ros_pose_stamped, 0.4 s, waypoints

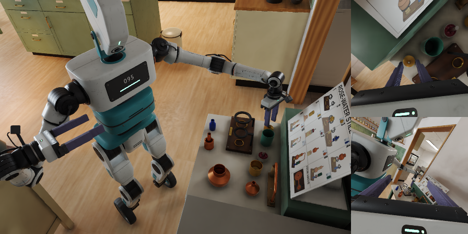R 273 -238 482, 5 100 -7, 95 -3 32, 128. L 530 539 72, 9 -1 -100, -10 -100 0, 44. Base. Camera 904 -404 1050, -55 46 -70, 69 72 -8
right_pose: {position: {x: 0.2735, y: -0.2377, z: 0.4824}, orientation: {x: -0.444, y: -0.581, z: -0.564, w: 0.384}}
right_gripper: {position: 0.1280}
left_pose: {position: {x: 0.5303, y: 0.5393, z: 0.0716}, orientation: {x: 0.998, y: -0.049, z: 0.045, w: 0.001}}
left_gripper: {position: 0.0442}
base: {forward: 0.0000, left: 0.0000, turn_left: 0.000}

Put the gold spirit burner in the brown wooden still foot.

right_pose: {position: {x: 0.2735, y: -0.2375, z: 0.4825}, orientation: {x: -0.444, y: -0.582, z: -0.564, w: 0.384}}
left_pose: {position: {x: 0.5292, y: 0.5421, z: 0.0404}, orientation: {x: 0.998, y: -0.049, z: 0.045, w: 0.002}}
base: {forward: 0.0001, left: 0.0000, turn_left: 0.000}
